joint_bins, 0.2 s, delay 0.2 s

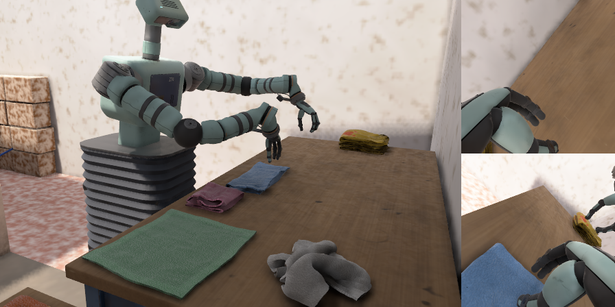R joints 68 11 -48 72 89 -78 -3, 502 126 853, 0 2 -100, 11 99 2, 35, tips 13 16 105, 18 63 105, 4 63 105. L joints 51 72 -36 100 85 -74 49, 575 326 938, 0 -1 -100, -99 16 0, 32, tips 12 -17 105, 18 -61 106, 4 -62 105. Torso joints 219. Base. Camera 935 -1162 1214, -41 88 -25, 90 43 1

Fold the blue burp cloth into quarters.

128 123 128 122 130 129 119 111 128 128 128 128 128 128 128 128 128 123 133 131 128 133 133 120 101 128 128 128 128 128 128 128 128 128 128 128 128 128
